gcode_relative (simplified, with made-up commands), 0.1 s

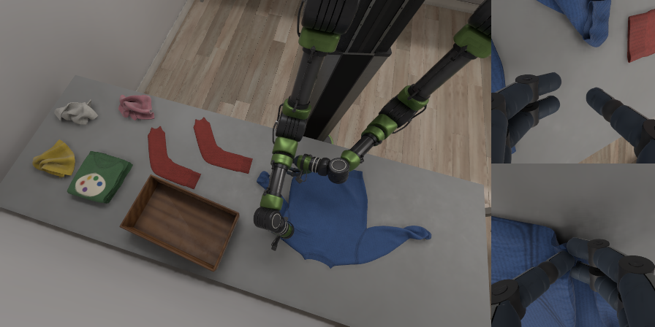R 585 -267 811, 0 0 -100, -33 -95 0, 0, tips 0 -8 144, 12 3 147, -12 3 146. L 320 -233 875, -14 -46 -88, -42 -78 47, 22, tips 0 20 145, 12 -19 147, -12 -19 146. Base. Camera 653 -410 1835, -34 -1 -94, -4 100 1

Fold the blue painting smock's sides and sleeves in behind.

T1 G91 G1 X0.0 Y0.0 Z0.0 A0.0 B0.0 C0.0 S0.2
T2 G91 G1 X-6.1 Y10.8 Z1.3 A2.5 B-0.2 C1.8 S21.7
